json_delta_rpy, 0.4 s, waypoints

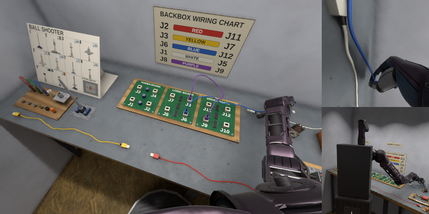R 389 -673 856, -35 -70 -62, 89 -46 2, 3, tips 12 29 104, 13 53 105, 5 37 56, -8 33 50, -17 33 46. Base. Camera 123 -18 1421, 58 -11 -81, -19 -98 0

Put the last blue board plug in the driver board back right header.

{"arm": {"position": {"x": 1.2, "y": 5.2, "z": 34.9}, "grip": 0.00, "thumb": {"thumb_x": 3.0, "thumb_y": 21.3, "thumb_z": -8.9}, "index": {"index_x": 4.2, "index_y": -22.5, "index_z": -9.2}, "middle": {"middle_x": 0.0, "middle_y": 0.0, "middle_z": -2.0}, "ring": {"ring_x": -1.0, "ring_y": 1.0, "ring_z": -2.0}, "little": {"little_x": 0.0, "little_y": 0.0, "little_z": -2.0}}}
